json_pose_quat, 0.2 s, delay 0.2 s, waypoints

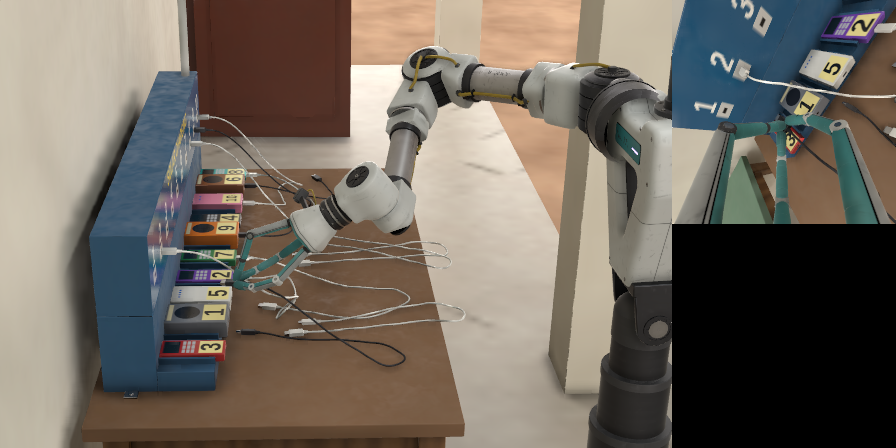R 684 -189 159, 80 -6 -60, -60 5 -80, 5, tips 0 -3 195, 12 2 198, -12 2 198. Base. Camera 652 1595 1052, -7 -91 -40, -100 8 0
{"arm": {"position": [0.684, -0.189, 0.159], "rotation": [0.303, -0.607, 0.658, -0.328], "gripper": 0.005, "thumb": [0.000, -0.003, 0.195], "index": [0.012, 0.002, 0.198], "middle": [-0.012, 0.002, 0.198]}, "base": [0.000, 0.000, 0.000]}

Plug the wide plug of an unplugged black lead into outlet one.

{"arm": {"position": [0.739, -0.133, 0.209], "rotation": [0.297, -0.599, 0.665, -0.332], "gripper": 0.000, "thumb": [0.000, 0.001, 0.194], "index": [-0.009, -0.003, 0.190], "middle": [0.009, -0.003, 0.190]}}
